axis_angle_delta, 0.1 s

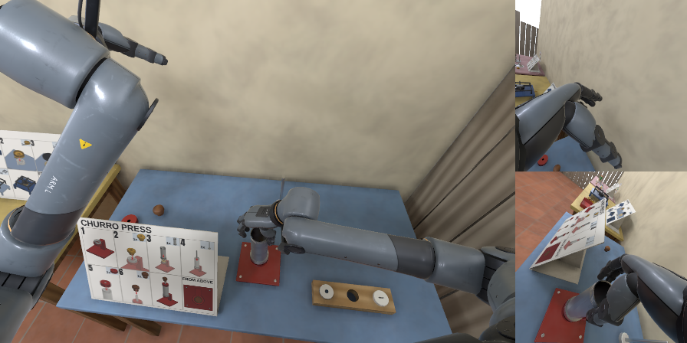R 447 -66 1031, 0 -2 -100, 57 82 -1, 61, tips 17 8 123, 27 85 125, 6 85 125, -13 40 66. L 599 131 1499, 74 -45 -50, -58 -80 -13, 96, tips 17 13 122, 29 -106 124, 6 -107 125, -18 -107 121. Base. Camera 129 -13 1657, 67 -11 -74, -17 -99 0

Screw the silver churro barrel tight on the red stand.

right position: -0.1 -0.1 0.2; rotation: 0.02 0.02 1.00 25.5; gripper: 6.0; thumb: 0.0 0.1 0.0; index: 0.0 0.0 0.0; middle: 0.0 0.1 0.0; ring: 0.0 0.0 0.0
left position: 0.0 0.0 0.0
